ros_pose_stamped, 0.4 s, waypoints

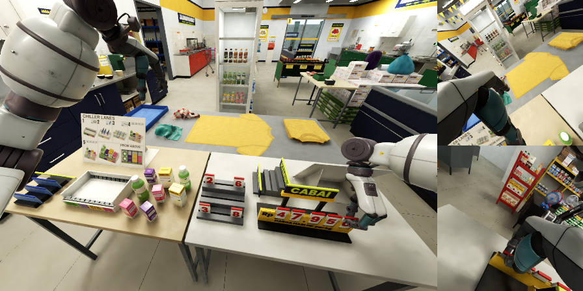R 567 -396 113, -1 -2 -100, -100 -7 2, 3, tips 22 44 152, 30 68 155, 6 68 154. L 699 381 479, 0 0 -100, -100 0 0, 119, tips 22 14 152, 30 -130 154, 6 -130 154. Base. Camera 198 19 642, 78 17 -60, 22 -98 0
right_pose: {position: {x: 0.5667, y: -0.3958, z: 0.1133}, orientation: {x: 0.732, y: -0.681, z: 0.001, w: 0.011}}
right_gripper: {position: 0.0032}
right_thumb: {thumb_x: 0.0218, thumb_y: 0.0445, thumb_z: 0.1525}
right_index: {index_x: 0.0297, index_y: 0.0678, index_z: 0.1545}
right_middle: {middle_x: 0.0057, middle_y: 0.0683, middle_z: 0.1541}
left_pose: {position: {x: 0.6995, y: 0.3807, z: 0.4792}, orientation: {x: 0.707, y: -0.707, z: 0.002, w: 0.001}}
left_gripper: {position: 0.1190}
left_thumb: {thumb_x: 0.0215, thumb_y: 0.0137, thumb_z: 0.1519}
left_index: {index_x: 0.0299, index_y: -0.1297, index_z: 0.1536}
left_middle: {middle_x: 0.0058, middle_y: -0.1302, middle_z: 0.1545}
base: {forward: 0.0000, left: 0.0000, turn_left: 0.000}

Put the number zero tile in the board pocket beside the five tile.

right_pose: {position: {x: 0.5665, y: -0.3957, z: 0.1180}, orientation: {x: 0.732, y: -0.681, z: 0.001, w: 0.011}}
right_gripper: {position: 0.0065}
right_thumb: {thumb_x: 0.0219, thumb_y: 0.0419, thumb_z: 0.1528}
right_index: {index_x: 0.0298, index_y: 0.0698, index_z: 0.1549}
right_middle: {middle_x: 0.0058, middle_y: 0.0693, middle_z: 0.1541}
base: {forward: -0.0001, left: 0.0000, turn_left: 0.000}
